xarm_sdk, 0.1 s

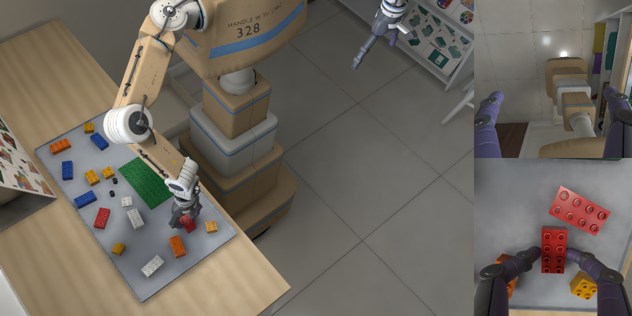R 295 -430 28, -1 0 -100, -2 100 0, 31, tips 0 -23 146, 0 24 147. L 384 143 497, 0 0 -100, 0 -100 0, 126, tips 0 75 146, 0 -74 147. Base. Camera 878 -799 1458, -39 38 -84, 62 78 6
right.set_servo_cartesian([295.0, -429.8, 27.7, 179.9, -0.3, -178.7])
right.set_gripper_position(208)
right.move_thumb(0.0, -23.3, 146.4)
right.move_index(0.0, 24.2, 146.7)
left.set_servo_cartesian([383.6, 142.6, 496.7, -179.9, 0.1, 0.0])
left.set_gripper_position(850)
left.move_thumb(0.0, 74.6, 146.0)
left.move_index(0.0, -74.0, 146.5)
base.move(0.0, 0.0, 0.0)

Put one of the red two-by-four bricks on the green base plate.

right.set_servo_cartesian([295.1, -429.9, 29.0, 179.9, -0.2, -178.7])
right.set_gripper_position(155)
right.move_thumb(0.0, -19.6, 146.3)
right.move_index(0.0, 21.1, 146.7)
left.set_servo_cartesian([383.5, 142.6, 496.7, -180.0, 0.1, 0.0])
